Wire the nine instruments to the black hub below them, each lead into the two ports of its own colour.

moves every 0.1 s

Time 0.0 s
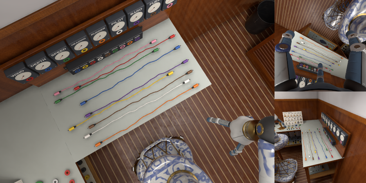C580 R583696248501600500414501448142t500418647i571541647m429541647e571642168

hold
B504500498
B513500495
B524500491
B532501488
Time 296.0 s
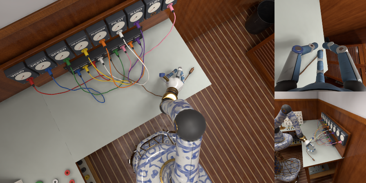C580 R555773325535549580589457487016t500484646i514508646m486508646e538663253

R528526482493517504500
R524523484494515504500
R518516488495511503500
R512510492497507501500
R505504496
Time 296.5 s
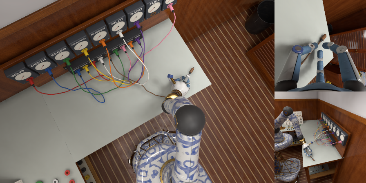C580 R565782318548557567587459473016t500484646i514508646m486508646e539667257

R501502499499501500500
hold
hold
R505501507
R509504513
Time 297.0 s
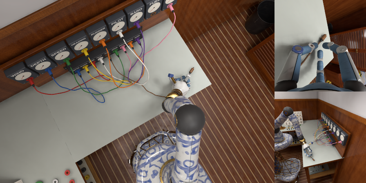C580 R566783320548558566587459473016t500484646i514508646m486508646e539667257

R512509516500501500500
R511511514
R507510509
R502507504
R500504501
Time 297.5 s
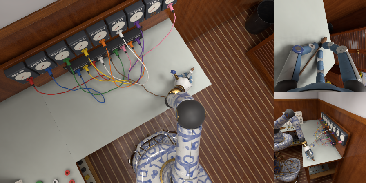C580 R570787325548557566587459472015t500485646i514508646m486508646e541672261

hold
hold
Rt500501501i498499500m501499500
Rt500503501i496498500m503498500
Rt500504500i496497500
Rt500504500i496497500m503498500
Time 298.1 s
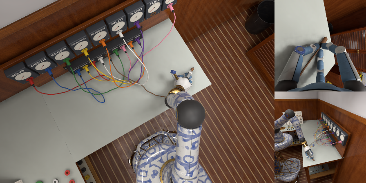C580 R570788325548558566587459472007t500489646i510506647m489507646e541673262

Rt500504500i496497500m503497500
Rt500504500i495498500m503497500
Rt500505500i495498500m504497500
Rt500506500i495497500m504497500
Rt500506499i495496499m505496499
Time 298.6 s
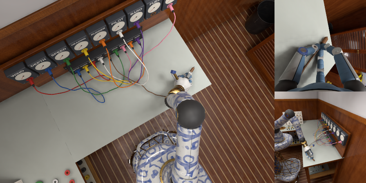C580 R570788325548558566587459472001t500492648i506504648m491506648e541673262

Rt500508499i494496499m506495499
Rm507495498
Rt500512494i487492492m513491492
Rt500528482i468480473m531480474
Rt500538469i459475453m542474454
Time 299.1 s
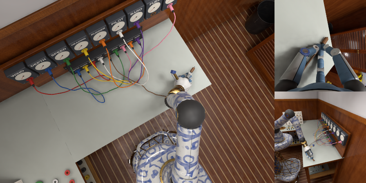C580 R570788325548557566587459472000t500495649i504504649m493506648e541673262

Rt500534475i463477462m537477463
R500497500t500530479i467479468m533479470
R500492500t500525484i472481476m528483477
R500487500t500521488i476484482m523485483
R500484499t500517491i481487487m518488488
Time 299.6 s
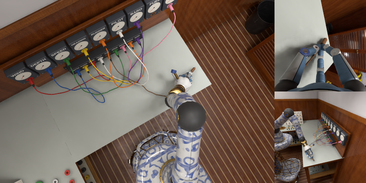C580 R570784325548558566587459472000t500495649i504504649m493505648e541670260

R500488500t500512494i487490492m513491492
R500495500t500511494i489491493m511492493
Rt500512494i487491492m512492493
Rt500513493i486490491m514491491
Rt500514493i485489490m515490491
Rt500515492i484489489m516490490
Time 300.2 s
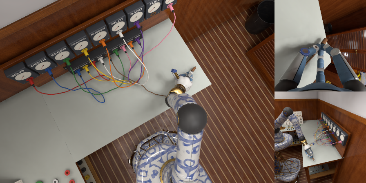C580 R570782325548558566587459472000t500494649i504504649m493505649e541668258

R499498499501498499500t500516491i483488488m517489489
R498494498503496498500t500517491i482488487m518488488
R497489496505493497500t500516491i483488488m517489489
R496485495506490496500t500515492i485489489m515490490e510494495
R495483496507487496500t500514493i486490491m514491491e512493494
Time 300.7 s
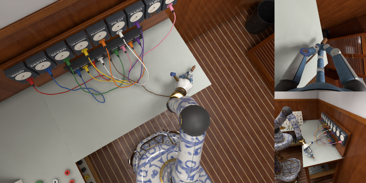C580 R568777323543550575588457479000t500494649i504504649m493505649e542666256

R493481499508485496500
R490481504509483496500i485489490m515490491
R488481509509483497500t500515492i484489489m516490490
R487482513508482498500t500516491i483488488m517489489
R486481516507482498500t500517491i482488487m518488488
